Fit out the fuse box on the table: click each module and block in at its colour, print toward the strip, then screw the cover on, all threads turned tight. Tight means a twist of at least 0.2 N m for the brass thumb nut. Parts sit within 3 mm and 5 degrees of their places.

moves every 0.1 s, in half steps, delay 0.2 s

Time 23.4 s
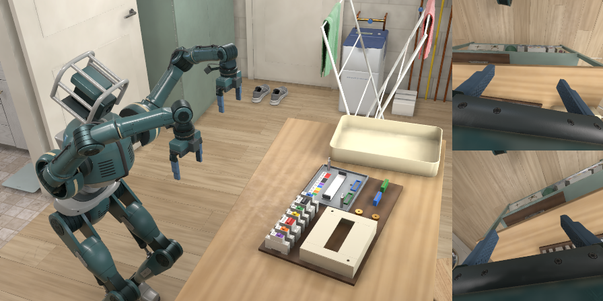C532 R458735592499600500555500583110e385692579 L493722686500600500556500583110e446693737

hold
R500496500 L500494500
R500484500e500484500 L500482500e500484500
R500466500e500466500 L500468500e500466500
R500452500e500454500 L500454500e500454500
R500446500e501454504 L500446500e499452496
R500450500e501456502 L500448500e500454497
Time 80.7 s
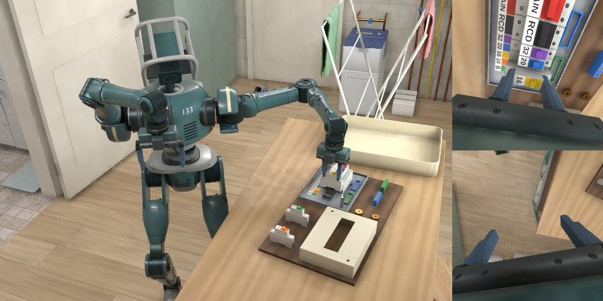C532 R442711563500600501600500507110e387669612 L584771624500600499585500447044e569717698

L503510503502500499500
L504520505
L503526503
L501526502
L501530502
L500532500
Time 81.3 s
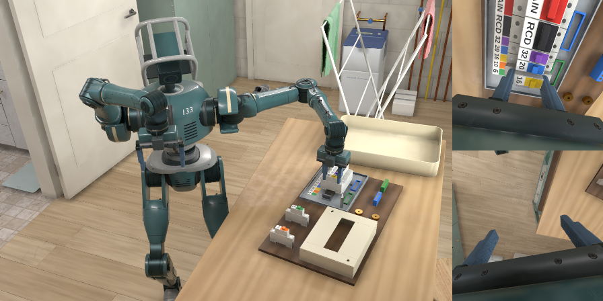C532 R442711563500600501600500507110e387669612 L584775625500600500585500447044e569717698

L500534500
L500542500
L500546500
L501544502
L500534500
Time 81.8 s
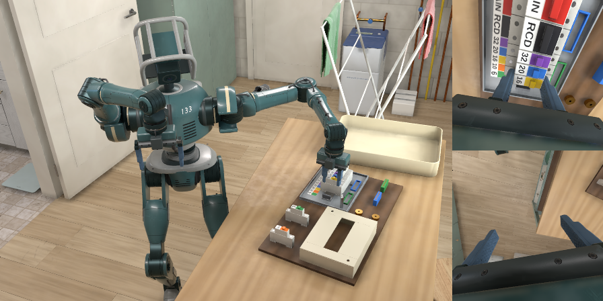C532 R441711563500600500600500507110e387668612 L584778625500600499585499447044e569716698

L500522500
L500508500
L500498500
L500496500
hold
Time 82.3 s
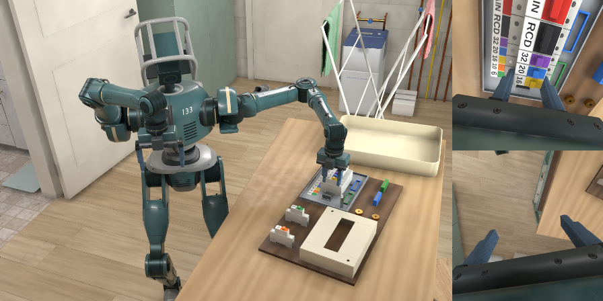C532 R442711563500600501600500507110e387669612 L584778625500600499585499447044e569716698

hold
hold
L500500500500500500500
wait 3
L500500500500500500510
hold
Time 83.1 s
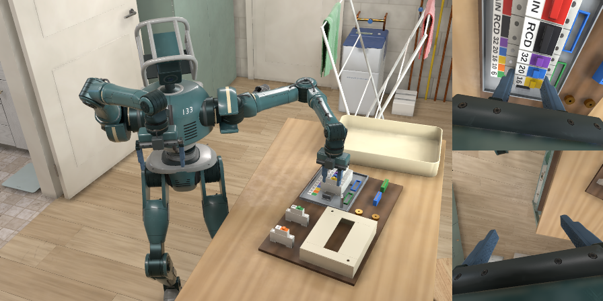C532 R442711563500600501600500507110e387668612 L584778625500600499585499447044e569716699

hold
hold
L500498500500500500510
L500482500503500500500
L497462497
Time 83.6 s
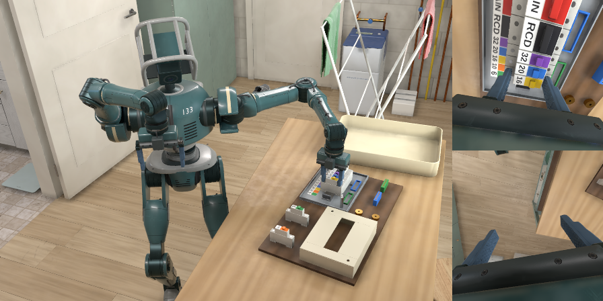C532 R442711563500600501600500507110e387669612 L585777625500600499585499447054e569716699

L485454481
L468460461
L446476431
L427492405
L413500391
